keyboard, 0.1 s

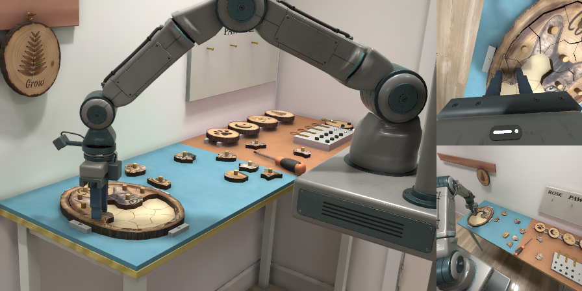R -226 520 1131, 0 100 0, 13 0 99, 28. Base. Camera 1331, 2 30 95, 100 -6 0

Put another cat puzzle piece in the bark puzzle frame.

> d2 r9 w4 e2
